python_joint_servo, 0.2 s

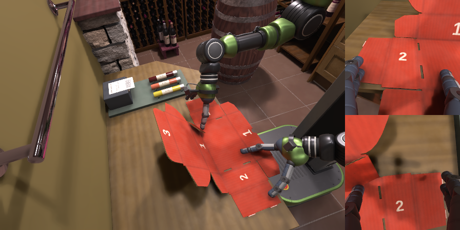R joints -3 10 85 34 -78 84, 596 -151 860, 31 -10 -95, -2 -99 10, 126, tips 0 -77 145, 12 74 147, -12 74 147. L joints -7 -20 95 66 -34 30, 496 135 839, 85 5 -52, 3 -100 -6, 126, tips 0 75 145, 12 -74 147, -12 -74 147. Torso joints 710. Base. Camera 750 266 1410, -8 -61 -78, -95 28 -12
right.servo_j([-0.050, 0.174, 1.477, 0.598, -1.357, 1.467])
right.gripper.move(0.126)
right.move_thumb(0.000, -0.077, 0.145)
right.move_index(0.012, 0.074, 0.147)
right.move_middle(-0.012, 0.074, 0.147)
left.servo_j([-0.121, -0.355, 1.656, 1.157, -0.597, 0.519])
left.gripper.move(0.126)
left.move_thumb(0.000, 0.075, 0.145)
left.move_index(0.012, -0.074, 0.147)
left.move_middle(-0.012, -0.074, 0.147)
torso.move(0.710)
base.move(0.000, 0.000, 0.000)

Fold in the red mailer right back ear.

right.servo_j([-0.020, 0.118, 1.599, 0.569, -1.426, 1.490])
left.servo_j([-0.127, -0.348, 1.641, 1.134, -0.588, 0.535])
left.gripper.move(0.117)
left.move_thumb(0.000, 0.067, 0.148)
left.move_middle(-0.012, -0.065, 0.149)
